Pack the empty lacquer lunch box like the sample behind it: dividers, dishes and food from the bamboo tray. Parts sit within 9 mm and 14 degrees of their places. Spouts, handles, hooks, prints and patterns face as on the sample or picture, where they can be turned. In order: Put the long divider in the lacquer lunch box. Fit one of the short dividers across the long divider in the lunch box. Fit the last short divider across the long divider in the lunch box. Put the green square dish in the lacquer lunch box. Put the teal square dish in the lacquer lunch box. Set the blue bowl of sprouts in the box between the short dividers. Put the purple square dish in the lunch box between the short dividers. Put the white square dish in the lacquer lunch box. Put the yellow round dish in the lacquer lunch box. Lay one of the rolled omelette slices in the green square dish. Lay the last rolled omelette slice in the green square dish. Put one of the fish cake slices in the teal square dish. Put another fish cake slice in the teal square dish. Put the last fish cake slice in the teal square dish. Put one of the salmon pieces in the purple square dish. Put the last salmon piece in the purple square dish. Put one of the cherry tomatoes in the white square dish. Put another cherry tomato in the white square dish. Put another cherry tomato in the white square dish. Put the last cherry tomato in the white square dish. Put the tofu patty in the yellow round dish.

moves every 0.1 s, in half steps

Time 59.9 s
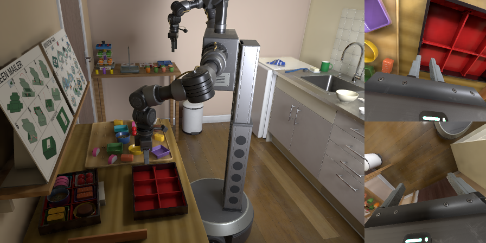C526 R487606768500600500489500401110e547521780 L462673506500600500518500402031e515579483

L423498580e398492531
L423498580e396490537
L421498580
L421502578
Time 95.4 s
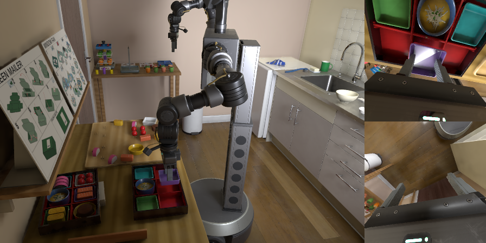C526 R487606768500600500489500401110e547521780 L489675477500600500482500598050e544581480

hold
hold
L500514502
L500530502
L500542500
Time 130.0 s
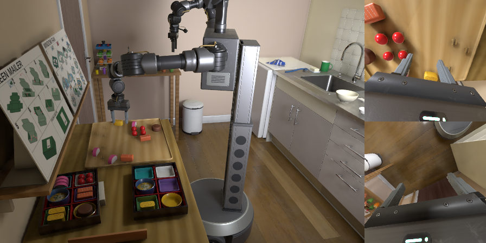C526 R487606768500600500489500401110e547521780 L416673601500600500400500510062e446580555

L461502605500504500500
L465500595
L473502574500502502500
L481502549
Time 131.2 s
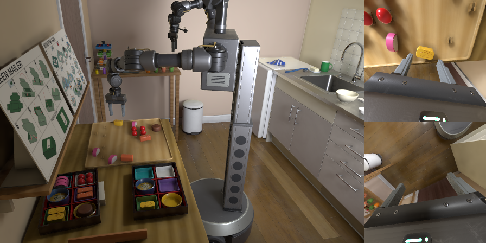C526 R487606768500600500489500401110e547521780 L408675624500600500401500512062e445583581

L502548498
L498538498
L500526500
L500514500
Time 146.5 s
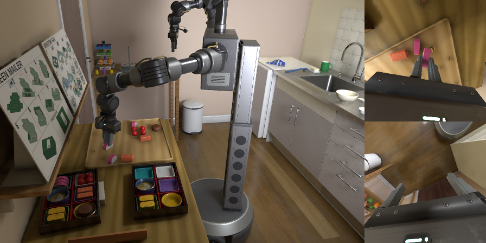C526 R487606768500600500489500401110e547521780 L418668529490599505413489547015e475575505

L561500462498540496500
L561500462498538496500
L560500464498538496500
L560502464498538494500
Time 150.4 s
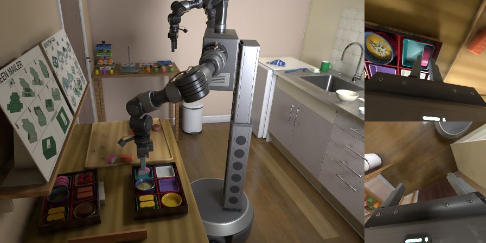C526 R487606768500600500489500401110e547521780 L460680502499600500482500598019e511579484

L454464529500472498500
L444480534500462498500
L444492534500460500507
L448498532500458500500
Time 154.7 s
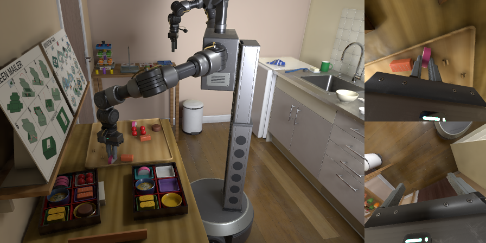C526 R487606768500600500489500401110e547521780 L421684527500600500407500536017e472585508

L521436482500506500500e526458472
L540434467500514500500
L551448458500524500500
L549470458500532500500
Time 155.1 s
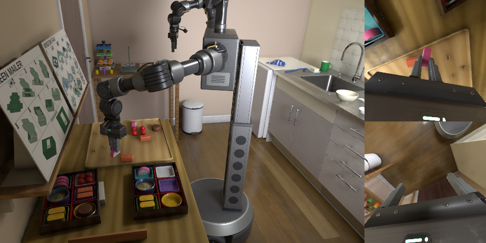C526 R487606768500600500489500401110e547521780 L428671521500600500410500544017e480578501

L547488459500538500500
L547494459500538498500
L547496461500538498500
L547498461500538500500
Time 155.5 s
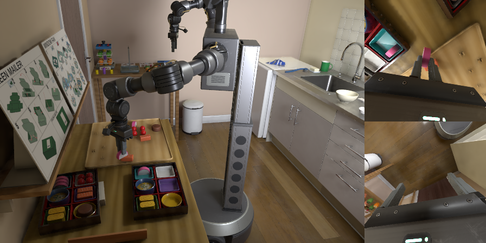C526 R487606768500600500489500401110e547521780 L437669513500600500425500566017e489576494

L547498461500540500500
L549500458500540500500
L549500458500538500500
L547502461500538500500
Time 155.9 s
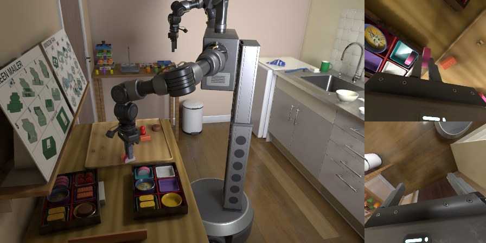C526 R487606768500600500489500401110e547521780 L446669506500600500443500582017e500577488

L547502461500538500500
L547504461500538500500
L549504458500536500500
L549504458500534500500
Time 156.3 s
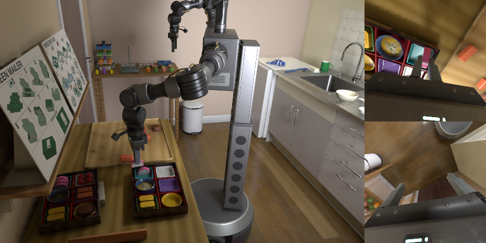C526 R487606768500600500489500401110e547521780 L456669496500600500470500595017e511578484

L542506465500524498500
L530506476500514498500
L515504487
hold
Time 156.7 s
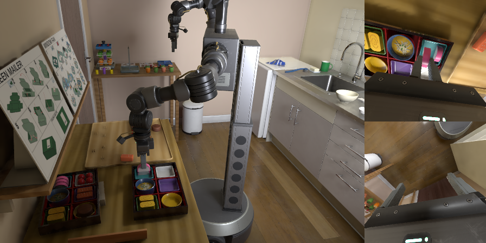C526 R487606768500600500489500401110e547521780 L463671491500600500482500598017e518579482

hold
hold
hold
L500514500
L500530502
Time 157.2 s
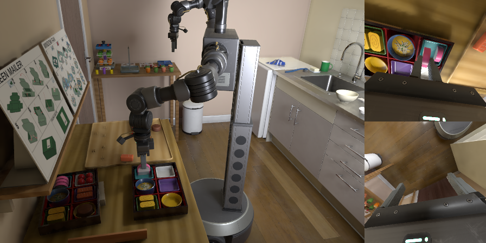C526 R487606768500600500489500401110e547521780 L463671491500600500482500598017e517579482

L500542502
L498544500500500502500
L500536500
L502526500
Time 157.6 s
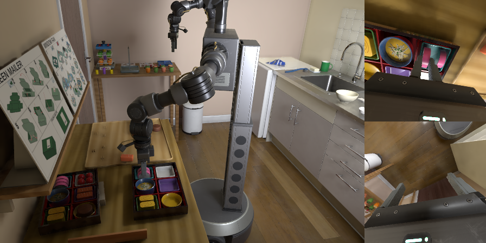C526 R487606768500600500489500401110e547521780 L463680491500600500482500598017e515580483

L500516500
L500512500
hold
L500502500500500500504
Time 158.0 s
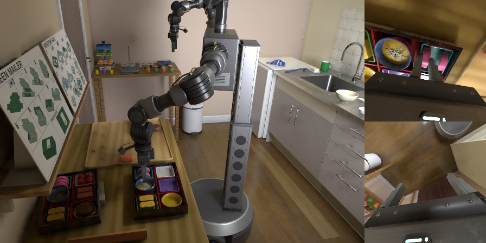C526 R487606768500600500489500401110e547521780 L463683491500600500482500598017e514581483

hold
hold
hold
hold
hold
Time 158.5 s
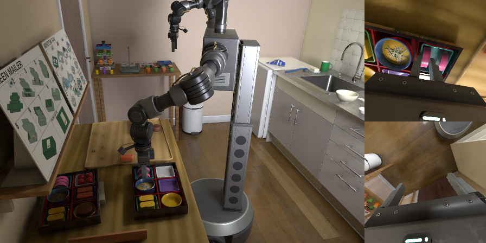C526 R487606768500600500489500401110e547521780 L463683491500600500482500598021e514581483

L500476500
L498454506
L491452541500494500500
L483466577500488500500
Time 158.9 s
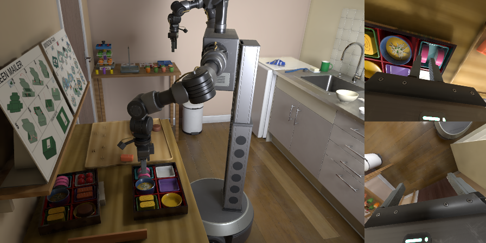C526 R487606767500600500489500401110e547521780 L462676493500600500480500598021e516580483

Re502500500 L473480604500478500500e447488514
L470490610500468498506
L468494615500464500500
L472498616500462500500
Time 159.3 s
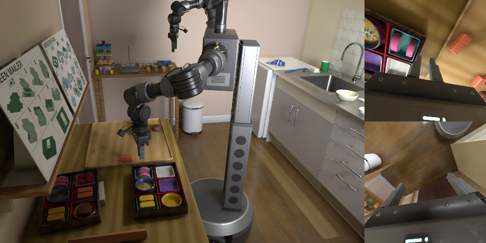C526 R487606768500600500489500401110e547521780 L457673512500600500465500594021e503577487

L474496616500460500500
L472496616502460500500
L472498614502460500500
L470498616502460500500e406498563
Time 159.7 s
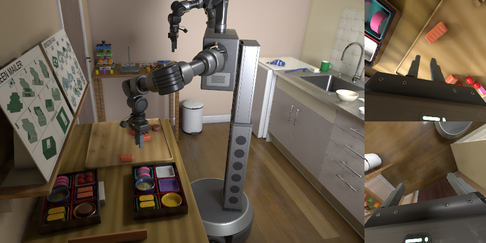C526 R487606768500600500489500401110e547521780 L451672538500600500438500579027e486578496

L470498616500460500500e405496573
L470498616500462500500e407500581
L472500614500462500500e416504584
L472500614502460500500e424504588
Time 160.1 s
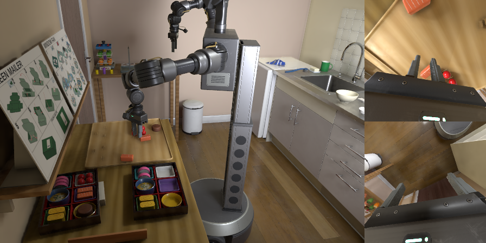C526 R487606768500600500489500401110e547521780 L446672562500600499420500559027e467577513

L474500614502460500500
L472498614500460500500
L472500612500462500500
Re500500500 L472500614500462500500e447496606
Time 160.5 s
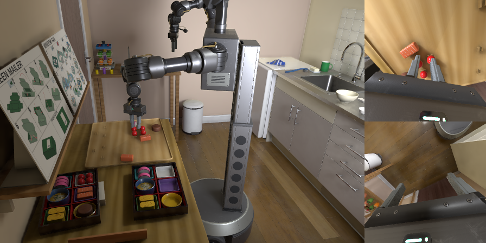C526 R487606768500600500489500401110e547521780 L441672582500600499408500538027e454579532

Re500500500 L472500616500462500500e454486614
L472498612500462500500e460490613
L473498606500470502500e469502604
L478500592502480502500e480506586
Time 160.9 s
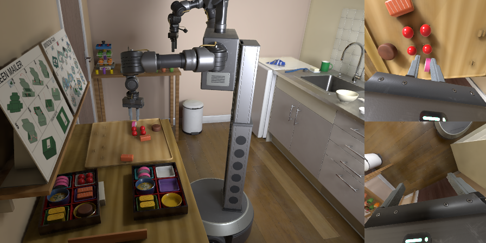C526 R487606768500600500489500401110e547521780 L435672608500600499401500511027e446578555

L483500569502488500500
L487500547
L494502523
L498500506
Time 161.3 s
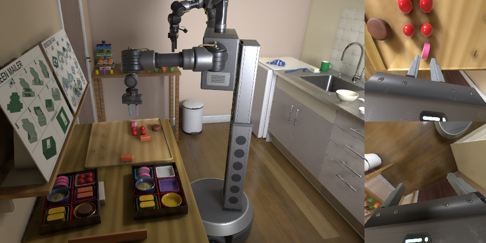C526 R487606768500600500489500401110e547521780 L432672619501600500400501505027e445579566

hold
hold
hold
L500500500
hold
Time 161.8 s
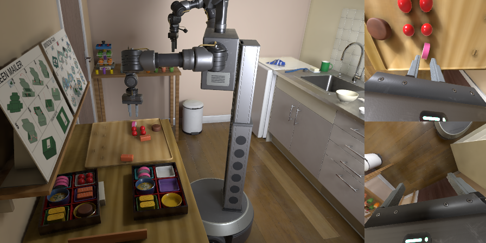C526 R487606768500600500489500401110e547521780 L432672619500600500400500505027e445579565

hold
L500520500
L500540500
L500548498
L498538500
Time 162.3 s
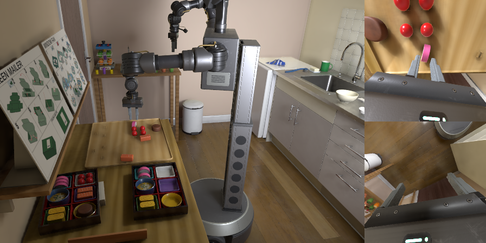C526 R487606768500600500489500401110e547521780 L432679619501600500400501505027e445583566

L500526500
L500514500
hold
L500500500
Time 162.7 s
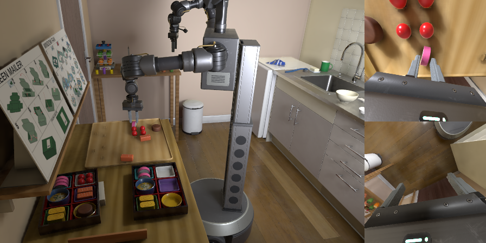C526 R487606768500600500489500401110e547521780 L432682619500600500400500505027e445586567

L500500500500500502497
hold
hold
L500502500500500500497
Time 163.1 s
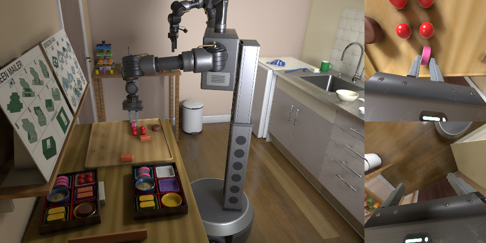C526 R487606768500600500489500401110e547521780 L432682619500600500400500505024e445586567

hold
L500500500500500500497
hold
L500498498500500500497
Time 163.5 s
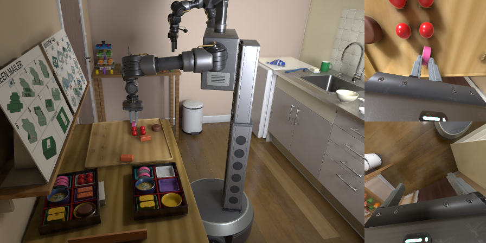C526 R487606768500600500489500401110e547521780 L432682619500600500400500505018e445586567

hold
hold
hold
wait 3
L502478498
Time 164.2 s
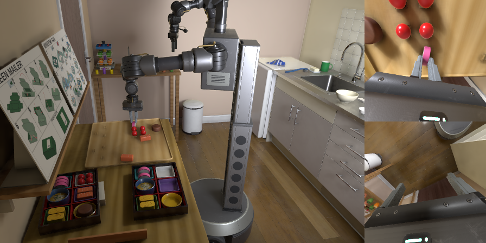C526 R487606768500600500489500401110e547521780 L432682619500600500400500505016e445586567

L503454492
L508434467500502500500
L518434437500506498500
L524450410500516500500e518454409
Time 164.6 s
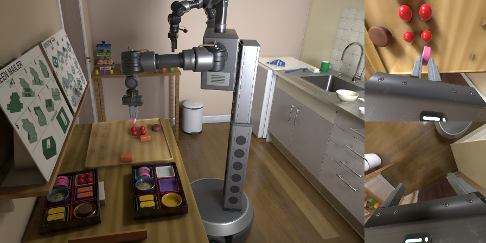C526 R487607768500600500489500401110e546521780 L433673615500600500400500506016e446578559

L527470394500526500500
L528486388500534498500
L526492388500538498500
L528496388500540500500
